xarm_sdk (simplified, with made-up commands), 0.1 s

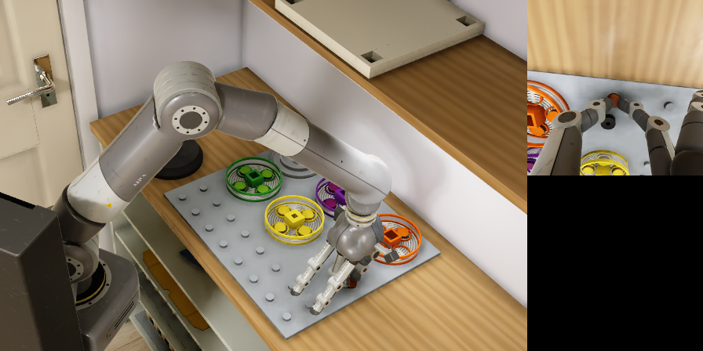R 377 -467 38, 0 0 -100, -88 47 0, 6, tips 0 -16 176, 30 124 157, 0 13 179, -30 125 157. Base. Camera -702 -698 1283, 69 28 -67, 41 -91 4
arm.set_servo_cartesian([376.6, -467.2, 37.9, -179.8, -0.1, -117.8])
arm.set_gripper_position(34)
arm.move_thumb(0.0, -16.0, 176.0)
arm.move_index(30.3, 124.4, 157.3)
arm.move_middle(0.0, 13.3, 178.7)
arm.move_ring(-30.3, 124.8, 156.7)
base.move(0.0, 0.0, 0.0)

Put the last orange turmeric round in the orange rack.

arm.set_servo_cartesian([377.5, -466.7, 36.7, -180.0, 0.0, -117.7])
arm.set_gripper_position(0)
arm.move_thumb(0.0, -15.5, 175.2)
arm.move_index(30.3, 124.8, 157.0)
arm.move_middle(0.0, 7.4, 178.6)
arm.move_ring(-30.3, 124.9, 156.5)
base.move(0.1, 0.0, 0.0)
